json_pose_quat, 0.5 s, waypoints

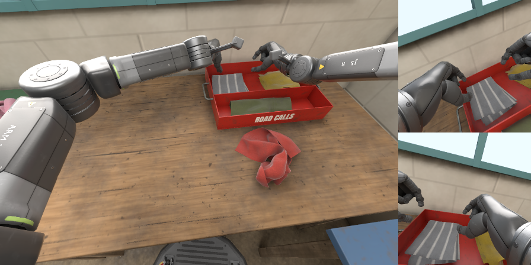R 743 -163 948, 47 48 -74, 86 -9 50, 20, tips 15 23 125, 15 71 126, 7 43 74, -10 40 66, -21 39 59. L 726 -30 949, 37 -34 -86, -93 -9 -37, 20, tips 15 -23 124, 15 -71 125, 7 -44 74, -10 -40 66, -21 -39 60. Base. Head 4 46. Camera 143 5 1294, 60 5 -80, 7 -100 -1
{"right": {"position": [0.743, -0.163, 0.948], "rotation": [0.006, 0.642, 0.675, 0.363], "gripper": 0.020, "thumb": [0.015, 0.023, 0.125], "index": [0.015, 0.071, 0.126], "middle": [0.007, 0.043, 0.074], "ring": [-0.010, 0.040, 0.066], "little": [-0.021, 0.039, 0.059]}, "left": {"position": [0.726, -0.030, 0.949], "rotation": [0.010, -0.690, 0.674, -0.262], "gripper": 0.020, "thumb": [0.015, -0.023, 0.124], "index": [0.015, -0.071, 0.125], "middle": [0.007, -0.044, 0.074], "ring": [-0.010, -0.040, 0.066], "little": [-0.021, -0.039, 0.060]}, "base": [0.000, 0.000, 0.000], "head": [0.070, 0.803]}

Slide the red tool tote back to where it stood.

{"right": {"position": [0.735, -0.163, 0.955], "rotation": [0.009, 0.641, 0.675, 0.367], "gripper": 0.019, "thumb": [0.015, 0.022, 0.125], "middle": [0.007, 0.044, 0.074]}, "left": {"position": [0.718, -0.030, 0.956], "rotation": [0.013, -0.689, 0.674, -0.266], "thumb": [0.015, -0.022, 0.124], "little": [-0.021, -0.039, 0.061]}, "base": [-0.109, 0.000, -0.008], "head": [0.072, 0.804]}
